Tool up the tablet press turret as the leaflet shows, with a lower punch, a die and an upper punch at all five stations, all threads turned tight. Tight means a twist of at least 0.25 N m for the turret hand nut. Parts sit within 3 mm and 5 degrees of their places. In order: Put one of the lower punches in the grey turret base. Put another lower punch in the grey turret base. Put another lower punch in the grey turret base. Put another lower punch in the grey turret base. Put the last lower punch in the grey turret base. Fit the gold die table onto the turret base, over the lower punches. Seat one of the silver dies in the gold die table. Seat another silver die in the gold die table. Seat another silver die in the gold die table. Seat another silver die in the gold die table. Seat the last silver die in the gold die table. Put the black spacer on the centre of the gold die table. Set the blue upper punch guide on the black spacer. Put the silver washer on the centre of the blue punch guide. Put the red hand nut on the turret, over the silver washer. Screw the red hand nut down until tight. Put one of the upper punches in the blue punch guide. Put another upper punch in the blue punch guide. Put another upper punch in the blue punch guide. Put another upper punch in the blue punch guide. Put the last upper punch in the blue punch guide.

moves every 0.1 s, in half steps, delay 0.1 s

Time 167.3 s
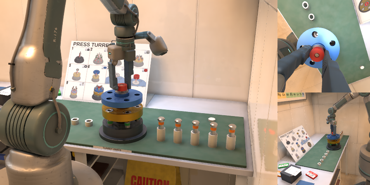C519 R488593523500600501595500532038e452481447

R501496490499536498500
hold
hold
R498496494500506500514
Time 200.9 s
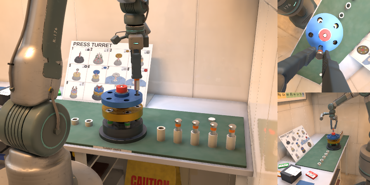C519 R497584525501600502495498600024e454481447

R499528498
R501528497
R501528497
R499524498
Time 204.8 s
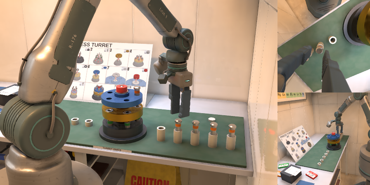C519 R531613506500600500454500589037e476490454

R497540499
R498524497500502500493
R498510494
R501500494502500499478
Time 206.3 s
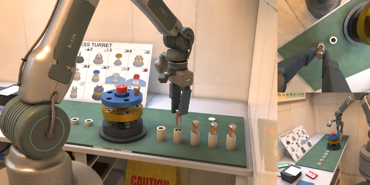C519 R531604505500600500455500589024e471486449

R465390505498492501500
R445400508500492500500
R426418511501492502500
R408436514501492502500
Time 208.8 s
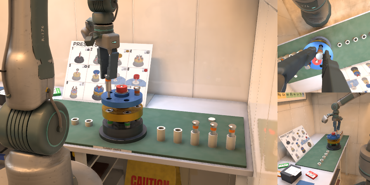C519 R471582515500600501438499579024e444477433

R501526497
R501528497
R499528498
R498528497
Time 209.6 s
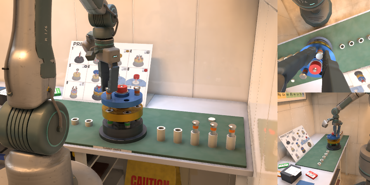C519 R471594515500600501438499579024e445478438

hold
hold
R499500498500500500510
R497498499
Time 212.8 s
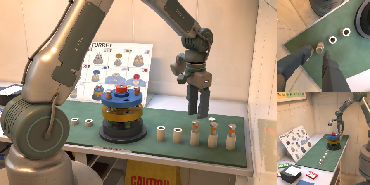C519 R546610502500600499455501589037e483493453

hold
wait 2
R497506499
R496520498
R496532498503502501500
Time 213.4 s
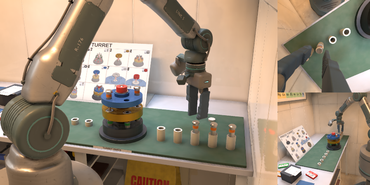C519 R545612502500600499455501589037e483493454

R498532497
R499526498
R497520499
R499512498500500500493
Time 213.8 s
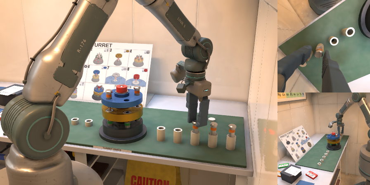C519 R545618501499600500456500590037e486495455

R499504496
R501498494502500499478
hold
hold
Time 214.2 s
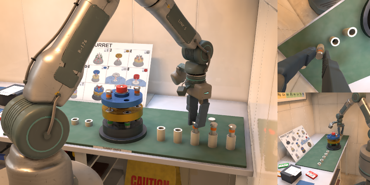C519 R546619501500600501456499590024e486495455

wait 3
R499482498
R499456498
R497422499499498498500
R497398499499496498500
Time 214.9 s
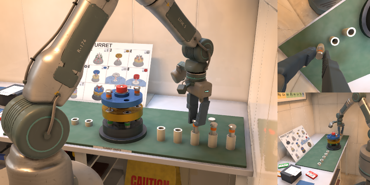C519 R546614501500600501456499590024e483493452

R492384503500488500500
R486380507498480501500
R471382514498472501500
R457388522501470502500
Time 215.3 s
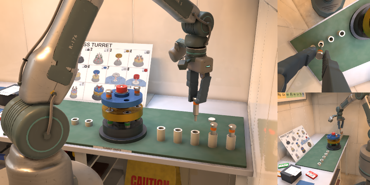C519 R544592502500600500447500585024e474487447

R441400530501470502500
R424416541501470502500
R410436548499470503500
R400456552499470503500
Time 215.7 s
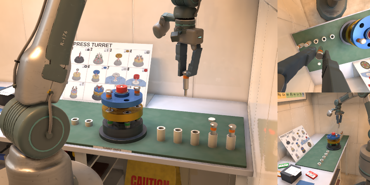C519 R532573509499600501430499571024e465483444

R397474555501470502500
R394490557501470502500
R392498558502470503500
R392506558501470504500
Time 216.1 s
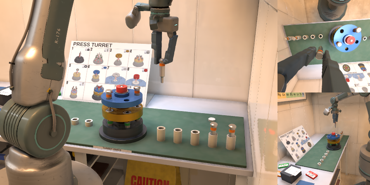C519 R512568520499600501417499555024e457481445

R397514555502472503500
R405520549501472502500
R421528541501476502500
R440536533501480502500
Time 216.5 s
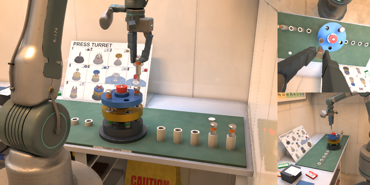C519 R492571531498600500407498537024e453481449

R461538521502486503500
R478532510501490502500
R489522502501494502500
hold
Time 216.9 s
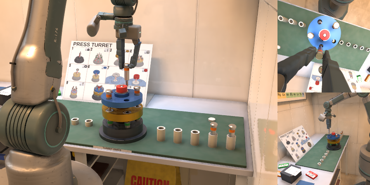C519 R485579535497600501404497528024e452482452

hold
hold
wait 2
R501498497
R502502496501500497500
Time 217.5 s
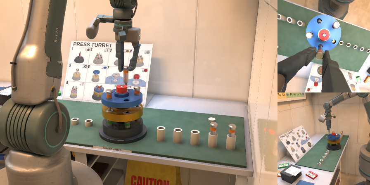C519 R485580536496600501404496528024e452483452

R502510496501500494500
R501518497
R499524498
R499528498
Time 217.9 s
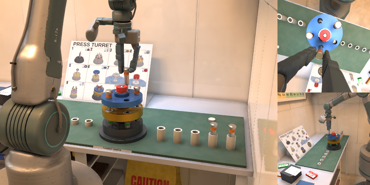C519 R485583535498600501404498528024e452483453

R499526498
R501526497
R501526497
R501528497
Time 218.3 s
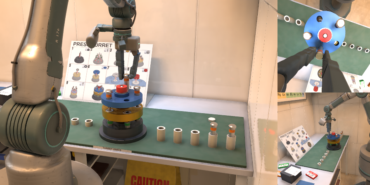C519 R485589535498600501404498528024e453484455

R501526497
R501522497
R501514497
hold
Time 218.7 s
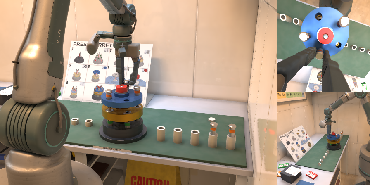C519 R485595535498600501404498528024e454485457

hold
hold
R499498498500500500510
R499496498
R497494499
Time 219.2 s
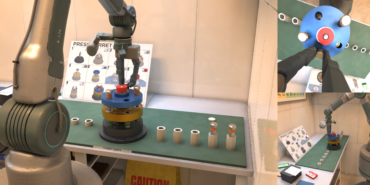C519 R485595535498600501404498528027e454485457

R496492498
R496478498
R498454497
R510432493500504500500
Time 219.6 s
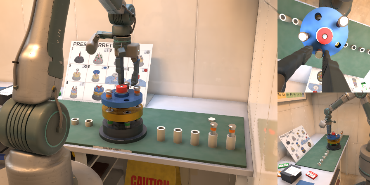C519 R484591535498600501404498528034e453484455

R532418483500510500500
R559424470500516500503
R583440459500520500500
R595462451498522501500
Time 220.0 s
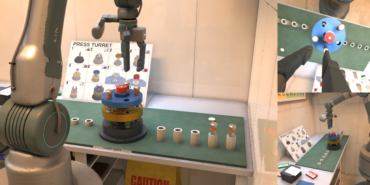C519 R495577530498600502407498537035e454482449

R603474448499522498500
R604484447499522498500
R604490447499522498500
R604496447497522499500
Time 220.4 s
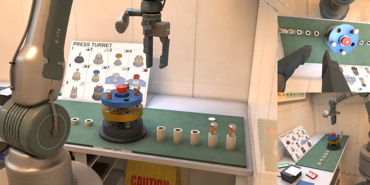C519 R515573520498600502414497551037e460482446

R604502447498522497500
R603510448498522497500
R601518449498522497500
R599532450499524498500
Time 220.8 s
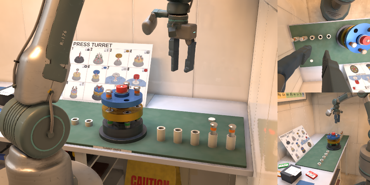C519 R536575510499600501423498564037e469485447

R596546453499524498500
R585562458499522498500
R570580465498522497500
R554588473498520497500
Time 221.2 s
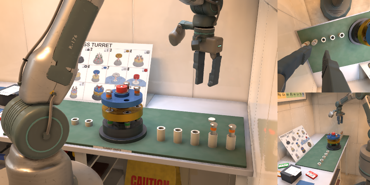C519 R554587501498600500434499575037e481490449

R535590481498520497500
R521582488501516497500
R508572494501514497500
R502554496501510497500
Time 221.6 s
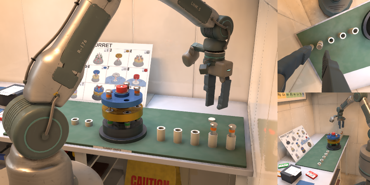C519 R560604498499600500444500583037e489495451

R501540497499508498500
R499524498
hold
hold
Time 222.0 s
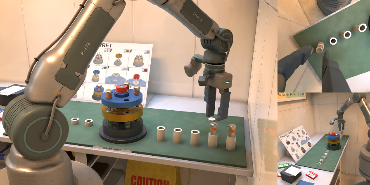C519 R560610497499600499447500585037e491497453

hold
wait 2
R497506499502502499500
R496520498
R496532498
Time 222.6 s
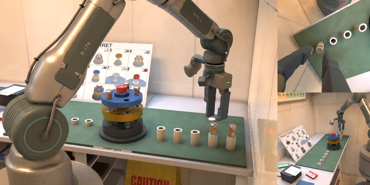C519 R560611498500600500447500585037e491498453

R497534499
R497528499500502500500
R497520499
R499510498502500499493
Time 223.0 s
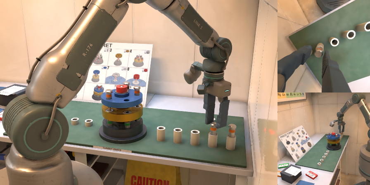C519 R560618497500600500448500586037e493500454

R499504496
R500500493500500500478
R499498496
hold
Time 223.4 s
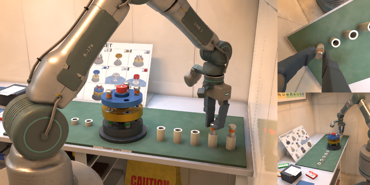C519 R560619497500600500448500585024e494500454

hold
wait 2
R499484498
R499458498
R499428498
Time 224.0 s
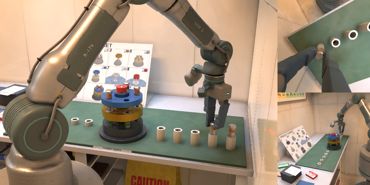C519 R560617497499600500448499585024e493499453

R497406499501496497500
R493400500500488500500
R484402501500474500500
R475410502500466500500
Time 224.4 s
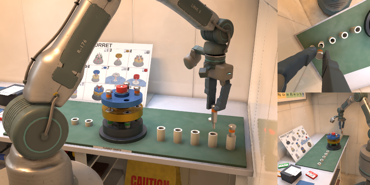C519 R559598497500600501441499581023e486493449

R462416504500462500500
R448424506498462501500
R436436509498462501500
R425450510499462503500
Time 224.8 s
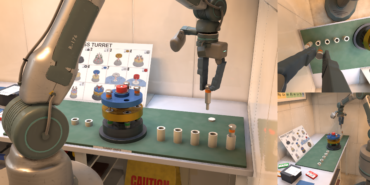C519 R550583498500600500421500562023e476487445

R417460510499462503500
R415470509499462503500
R411478511501460502500
R411484511501462502500
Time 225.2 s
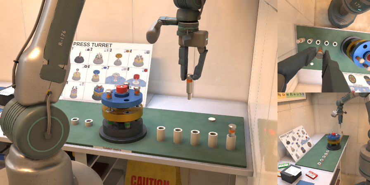C519 R533577501499600501408499538023e465482441

R411490511499462503500
R411494511499462503500
R410498510499462503500
R410498510501462502500
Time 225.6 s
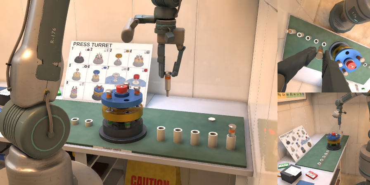C519 R516576503498600500401498512023e456479437

R410500510499462503500
R411500511499462503500
R413502510499462503500
R419504508501466502500
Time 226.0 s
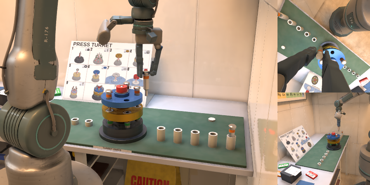C519 R498577506497600499401497485023e449477433

R432506507501470502500
R448508506498476501500
R465510505498484501500
R479508502501490502500
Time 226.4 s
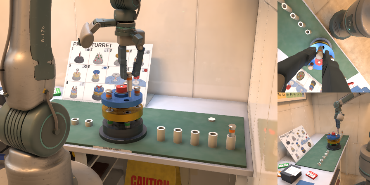C519 R487579507497600498405497468023e446477432

R492504498
hold
hold
hold
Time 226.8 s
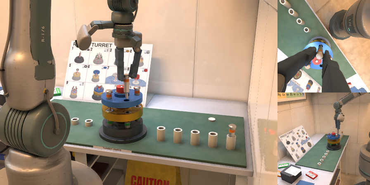C519 R486580507497600499406496466023e446477432

hold
R499498498
R497502499503500501500
R497510499
R499518498
R499524498502500499500
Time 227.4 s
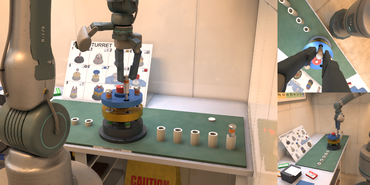C519 R486582507496600500406496466023e446477432

R499526498
R498526497
R499528498
R499528498
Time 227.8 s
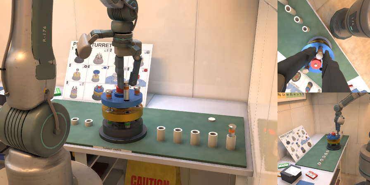C519 R486588507497600500406497466023e447477434

R499528498
R499524498
R499522498
R499514498
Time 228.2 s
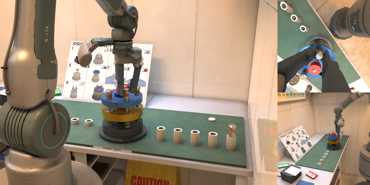C519 R486594507497600500406497466023e449478437

R499506498
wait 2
R499498498500500500510
R498496497
R496494498
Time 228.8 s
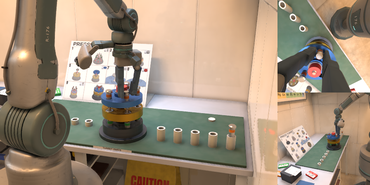C519 R486595507497600500406497466023e449478437

R495492496
R496480498
R498456497
R516436494500502500500
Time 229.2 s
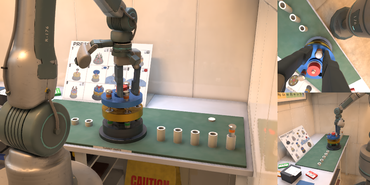C519 R485592507497600500406497466034e448477435

R544428490500508500500
R575438486500514500503
R597456483499516498500
R609474480499516498500
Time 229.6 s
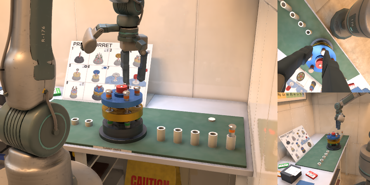C519 R495580505497600501404497472034e449477433

R614484479499516498500
R614490476499518498500
R614494476498518497500
R614498479498518497500
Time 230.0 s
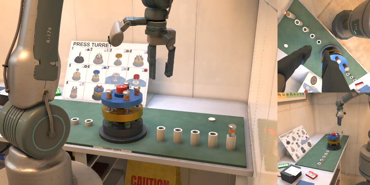C519 R518577501497600501401497483037e458479438

R614500479499516496500
R614506479499516496500
R613514478499518496500
R612526480499518498500
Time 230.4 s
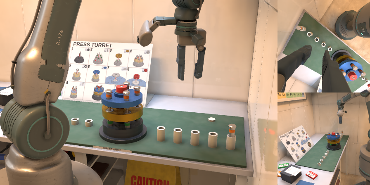C519 R541577497498600501400498495037e471484442

R608538481499518498500
R599552482498516497500
R585568484499516496500
R569578488499516496500
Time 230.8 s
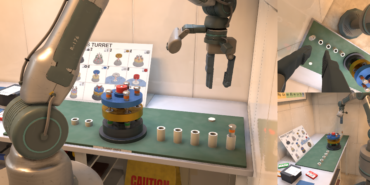C519 R562586493498600500400498507037e487493447

R549584491499516496500
R530580494499514496500
R515570497501510497500
R506554498501508497500
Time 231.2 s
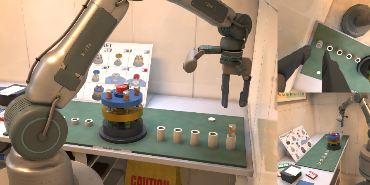C519 R572602491499600500402499518037e496499450

R502540499
R499524498500504500500
R497510499500502500500
hold
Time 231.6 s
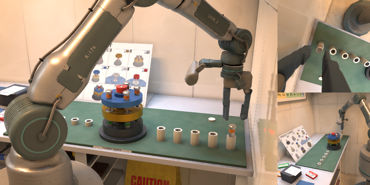C519 R572610491499600500402500521037e498501451

R497496499
hold
hold
hold
R497500499
